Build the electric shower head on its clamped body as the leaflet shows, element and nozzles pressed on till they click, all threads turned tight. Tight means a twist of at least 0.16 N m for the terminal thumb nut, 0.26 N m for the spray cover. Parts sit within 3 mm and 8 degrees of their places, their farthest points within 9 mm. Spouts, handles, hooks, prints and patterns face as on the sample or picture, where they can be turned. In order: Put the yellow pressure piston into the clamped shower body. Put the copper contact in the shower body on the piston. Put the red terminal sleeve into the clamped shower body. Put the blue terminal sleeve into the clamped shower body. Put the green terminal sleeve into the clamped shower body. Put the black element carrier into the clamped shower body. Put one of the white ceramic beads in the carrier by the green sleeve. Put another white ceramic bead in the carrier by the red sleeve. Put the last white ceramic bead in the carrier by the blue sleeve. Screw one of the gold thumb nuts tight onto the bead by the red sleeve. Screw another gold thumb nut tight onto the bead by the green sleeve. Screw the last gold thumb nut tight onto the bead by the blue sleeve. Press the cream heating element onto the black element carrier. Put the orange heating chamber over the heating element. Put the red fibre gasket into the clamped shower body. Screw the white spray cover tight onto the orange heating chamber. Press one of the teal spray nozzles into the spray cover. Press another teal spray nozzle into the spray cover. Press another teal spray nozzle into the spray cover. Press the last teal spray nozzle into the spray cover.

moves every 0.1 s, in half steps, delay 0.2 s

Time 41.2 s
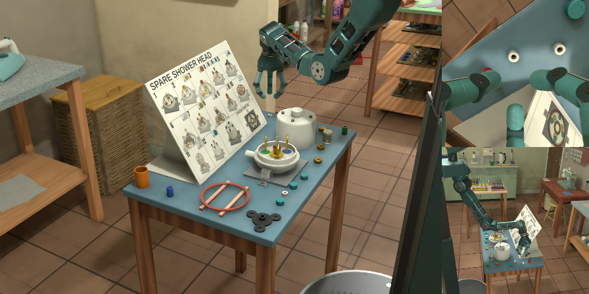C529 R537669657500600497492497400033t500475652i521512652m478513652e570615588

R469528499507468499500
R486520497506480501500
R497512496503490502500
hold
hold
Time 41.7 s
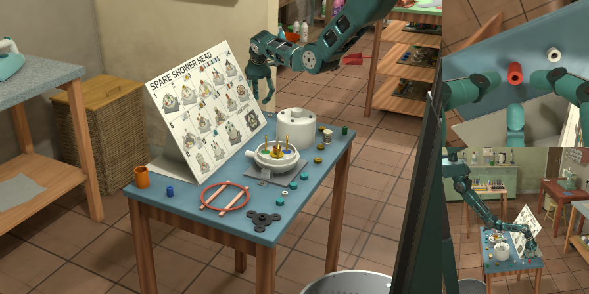C529 R529676660500600500514500401033t500475652i521512652m478513652e568613588

hold
R498512499
R498526499
R500530500
R500526500
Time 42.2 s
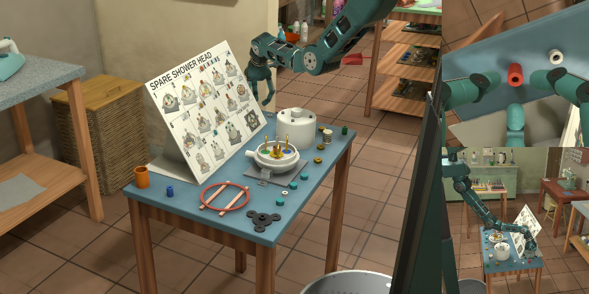C529 R529678660500600500515500401033t500475652i521512652m478513652e568613589

R500516500
hold
hold
hold
Rt500503500i496498500m504498500
hold
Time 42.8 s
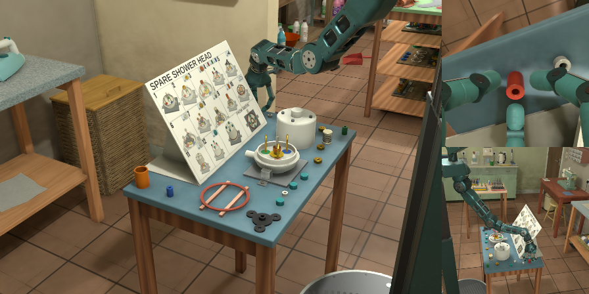C529 R529683660500600500515500401033t500475652i521512652m478513652e568613589

Rt500503500m504498500
Rt500503500i496498500m504498500
Rt500503500i496498500m504498500
Rt500503500i496498500m504498500
Rt500503501i496498500m504498500
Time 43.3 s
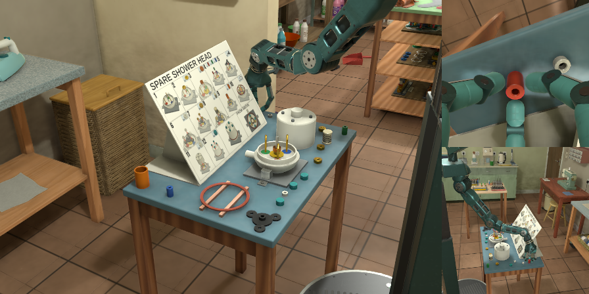C529 R529683660500600500515500401021t500480652i516509652m484509652e568613589

Rt500503501i496498500m504498500
Rt500504500i496498500m504498500
Rt500502499i498499499m503498499
Rt500506497i493496496m508496496
Rt500510495i488493492m513493492
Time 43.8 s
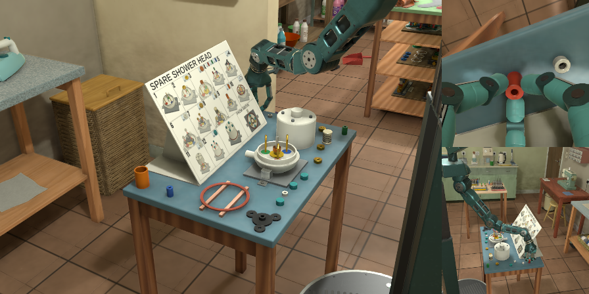C529 R529683660500600500515500401014t500483653i513508653m487508653e568613589

Rt500510495i487492492m514492492
hold
hold
R500488500
R504474500498504499500m513492492
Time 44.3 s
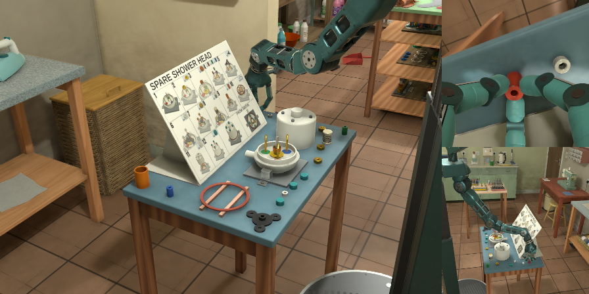C529 R529683660500600500515500401012t500485652i512507652m488507652e568613589

R519460495496514500500
R537452486495522502500
R551450467499518502500
R553452442503508499500
R538460416502494497500
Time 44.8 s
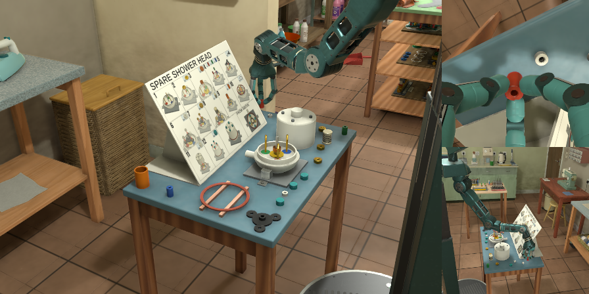C529 R535673657499600498503498400012t500485652i512507652m488507652e572617585

R514466400502484497500
R493472393501476498500
R484478393498474499500
R482480394498472499500
R479478394498472499500
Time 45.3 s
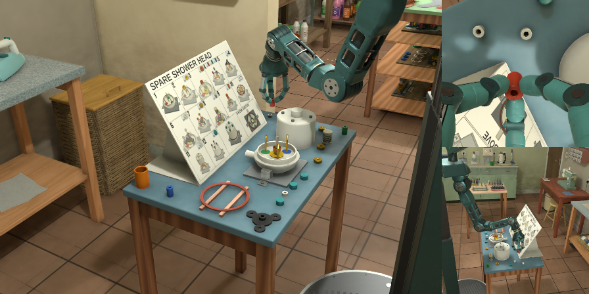C529 R539664632500600501516501401012t500485652i512507652m488507652e581627565

R482476394498472499500
R484474393498472499500
R489474393497472501500
R495474394497472501500
R500476393498472499500
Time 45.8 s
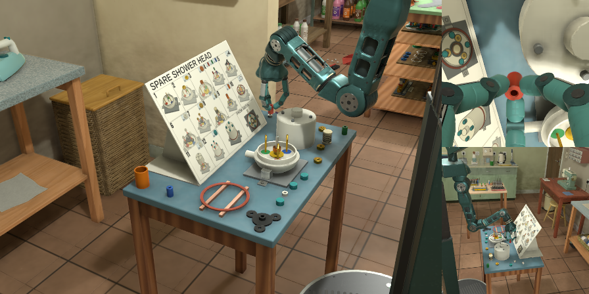C529 R535658606500600501538501408012t500485652i512507652m488507652e587630554

R501478391498474499500
R500482390498474499500
R499488392498474499500
R498494393498474499500
R498498396498476499500i488494494
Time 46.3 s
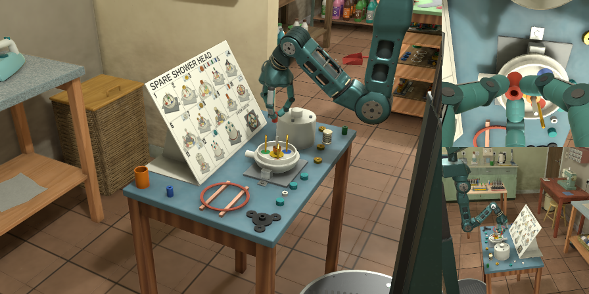C529 R536651575500600501561500421012t500485652i512507652m488507652e598631545

R497502411498478499500
R498506430497482501500
R497512457497486501500
R498516478
R499512493
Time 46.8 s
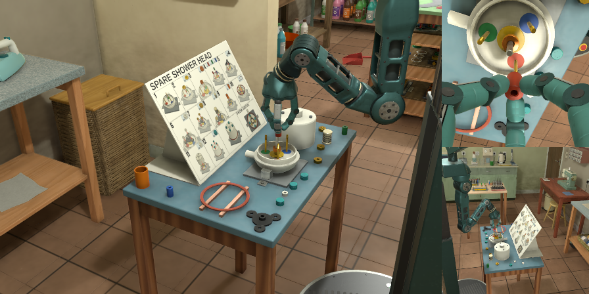C529 R535652555500600500573500432012t500485652i512507652m488507652e602631545

R500504500499498502500
R500502500
hold
hold
R499506502
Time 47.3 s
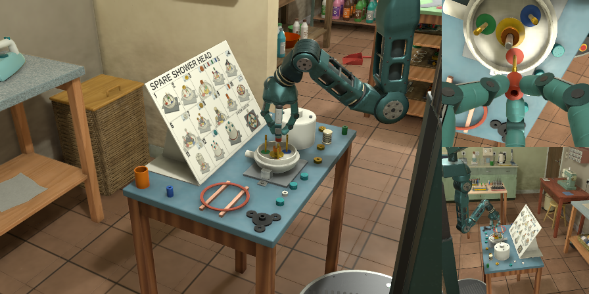C529 R535654553500600500575500434012t500485652i512507652m488507652e605631545

R499514502
R502520501
R503524499
R500534500
R500544500
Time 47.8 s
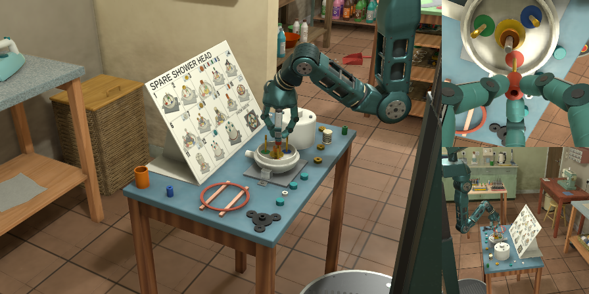C529 R535658554500600500575500434012t500485652i512507652m488507652e607631545

R500548500
R500546500
R500534500
R500522500500500500500
R500510500
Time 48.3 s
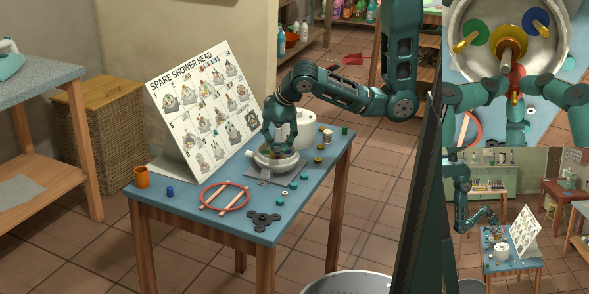C529 R535669554500600500575500434012t500485652i512507652m488507652e612630545

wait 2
Rt500507497i491495495m510494494
Rt500502499i497498499m504498498
Rt500499500i501500500m499500500
Rt500499500i501501500
Rt500498500i501501500m499501500
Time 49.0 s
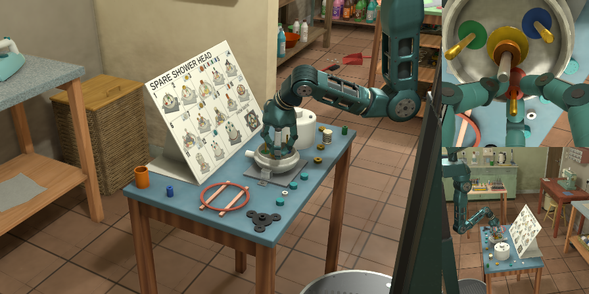C529 R535670554500600500575500434014t500483652i513507652m487508653e612630545

Rt500498500i502501500m498501500
Rt500495500i505503500m495503500
Rt500496500
Rt500498500
Ri502501500m497502500
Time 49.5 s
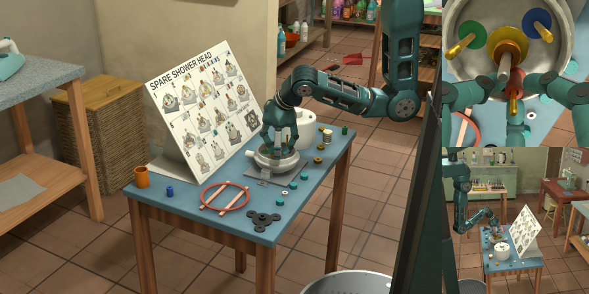C529 R535670554500600500575500434024t500478652i517510652m483510652e612630545

hold
hold
hold
R500488500
R500474500m501500500
R500458500
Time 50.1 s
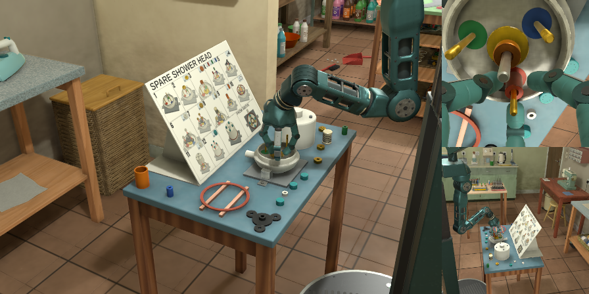C529 R535670554500600500575500434028t500478652i519511652m480512652e612630545

R498448499
R490450494500496500500
R479460488501492498500
R457472478501486498500
R432482469500480500500
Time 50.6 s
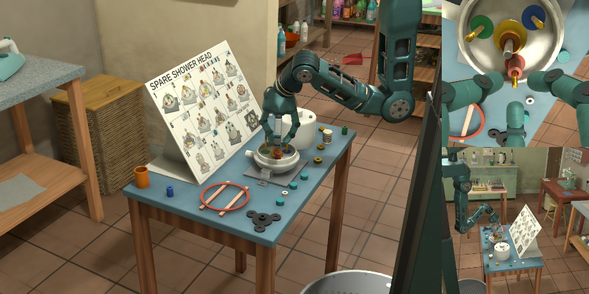C529 R534659553500600500577500436027t500478652i519511652m481511652e605631545

R414492466500476500500
R404502467500472500500
R402514475500470500500
R401524481499470502500
R404530479497470501500
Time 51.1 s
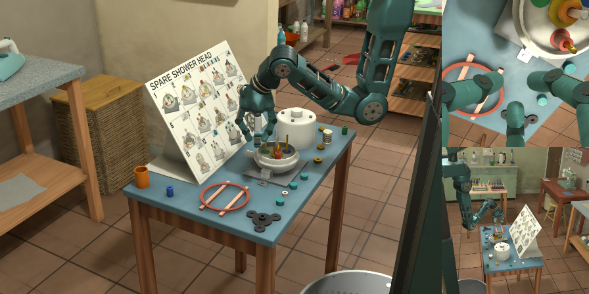C529 R514656545501600501588500453027t500478652i519511652m481511652e584630543

R409532470497468501500
R412530456499468502500
R415528443499470502500
R413522447501474503500
R409520458503478504500
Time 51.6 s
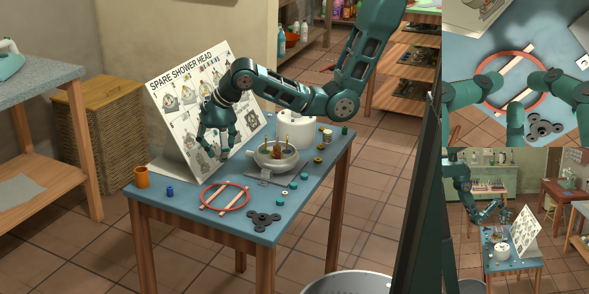C529 R489664536501600500598499480027t500478652i519511652m481511652e566625540

R405520481505484503500
R404522499505490503500
R420530512501500503500
R441538515496508503500
R471536511495510502500
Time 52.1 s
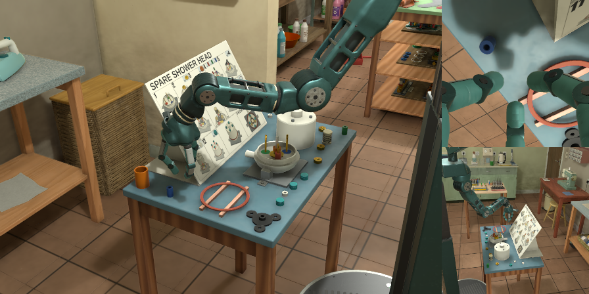C529 R464669530501600504600500495027t500478652i519511652m481511652e545613537

R491528504495508502500
R499516502
R501506503499502502500
hold
hold
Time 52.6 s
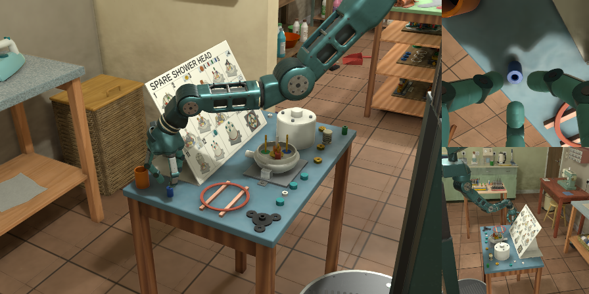C529 R459676531500600500599500489027t500478652i519511652m481511652e541609538

R500514500
R500526500
R500530500
R498526499
R498516499
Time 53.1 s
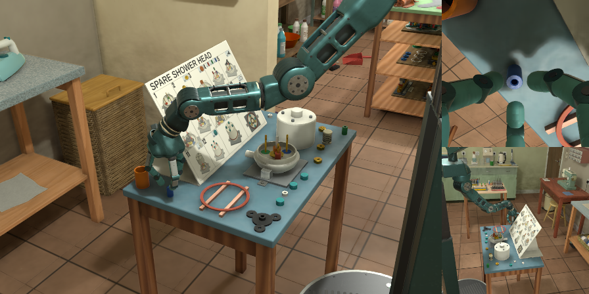C529 R459680531500600500599500489027t500478652i519511652m481511652e540609537

hold
hold
hold
R502500501t500505500i496498500m504498500
hold
Rt500505500i496498500m504498500
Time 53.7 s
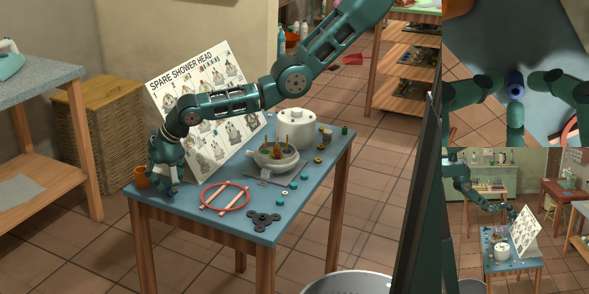C529 R459683531500600500599500489027t500478652i519511652m481511652e539608537

Rt500505500i496498500m504498500
Rt500505500i496498500m504498500
Rt500505500i496497500m504497500
Rt500502499i497498499m503498499
Rt500506496i492495495m508496495
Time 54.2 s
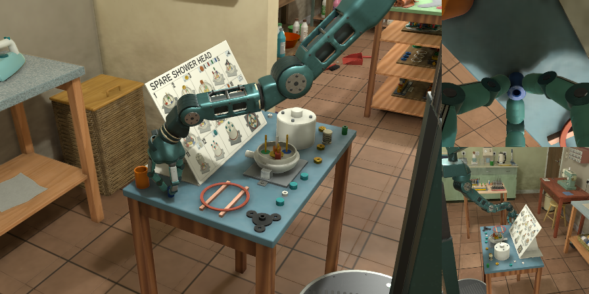C529 R459683531500600500599500489014t500486653i514508653m486508653e540608537

Rt500510494i487492492m513493492
Rt500511494i486492491m513492492
Rt500510495
hold
hold
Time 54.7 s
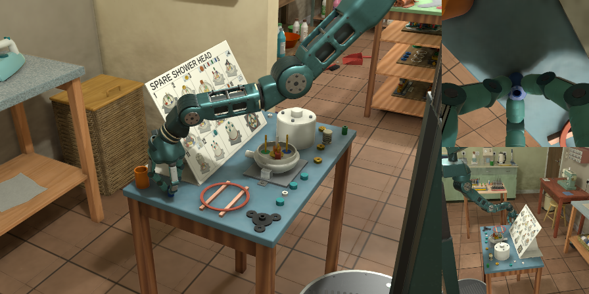C529 R459683531500600500599500489011t500487652i513508652m488507652e540608537

R500488500
R504478497500498500500
R518474489502492501500
R539476480503488499500
R564478481501490498500
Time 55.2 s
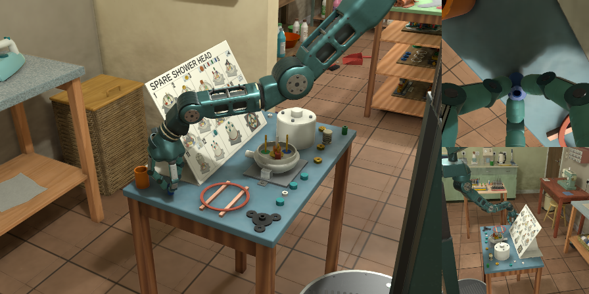C529 R459680531500600500600500490011t500487652i513508652m488507652e543611537

R579478489498498499500
R587478521498514499500
R586476551498526499500
R583472569498532499500
R577470575498532499500
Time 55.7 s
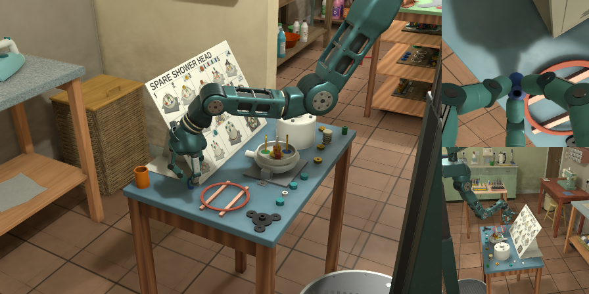C529 R478674531500600500599500489011t500487652i513508652m488507652e563624540

R562474574501530498500
R545478567501524498500
R528484552501516498500
R519490536501510498500
R509494517
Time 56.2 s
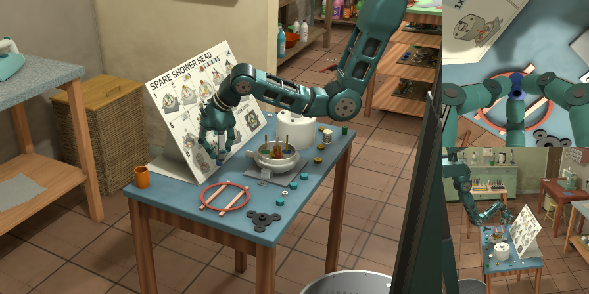C529 R494667549499600499594500465011t500487652i513508652m488507652e575628545

hold
R500500500
hold
B499500500
B490500500
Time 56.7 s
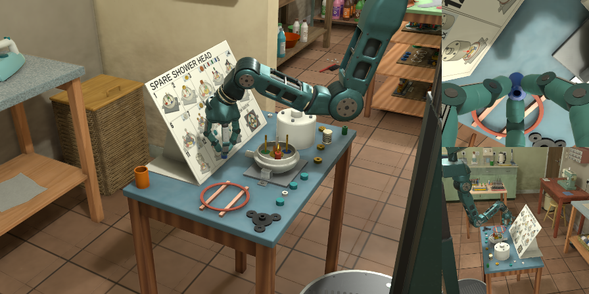C529 R496666552500600500592500462011t500487652i513508652m488507652e575628545

B476500500
B465500500
B465500500
B475500500
hold
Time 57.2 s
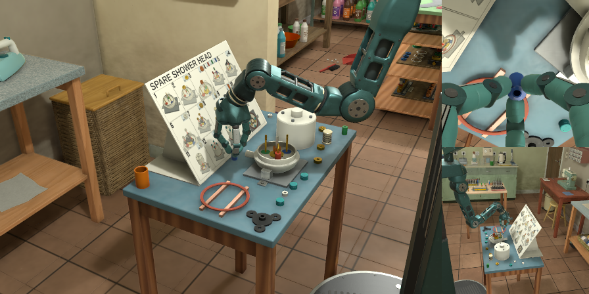C529 R509665550500600500592500462011t500487652i513508652m488507652e587628542

hold
hold
hold
hold
Rt500509496i486491492m513494493
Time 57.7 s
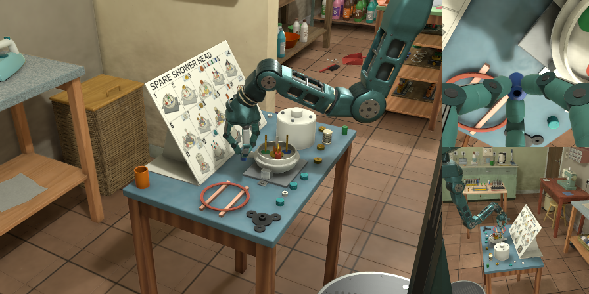C529 R509666550501600500592499462011t500487652i513508652m488507652e590628542

hold
Ri486491492m513494493
Ri486491492m513494493
Ri486491492m513494493
R506494501i486491492m513494493
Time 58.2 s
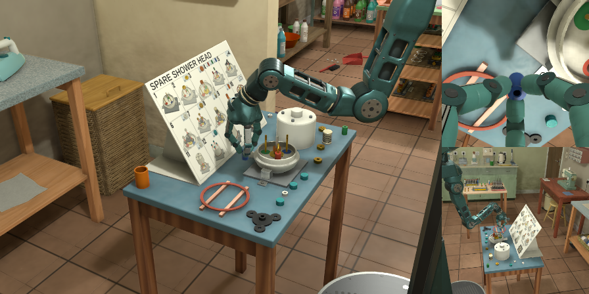C529 R510666549500600500592500462012t500487652i513508652m488507652e590628542

R513486505i486491492m513494493
R521476512500504500500i486491492m513494493
R533464519500508500500i486491492m513494493
R547454526500510500500i486491492m513494493
R565450539501514498500i486491492m513494493
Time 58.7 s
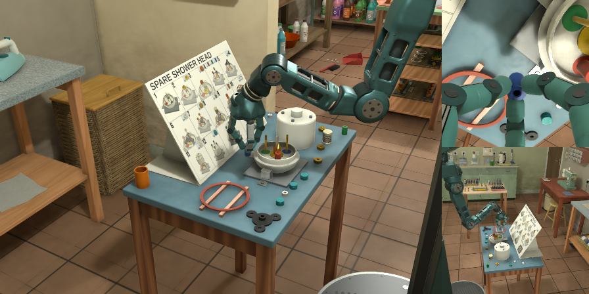C529 R515661552500600500591500459012t500487652i513508652m488507652e592629542

R580456545501518498500i486491492m513494493
R587468549500520500500i486491492m513494493
R584484547500518500500i486491492m513494493
R572498540501516498500i486491492m513494493
R554508530501512498500i486491492m513494493
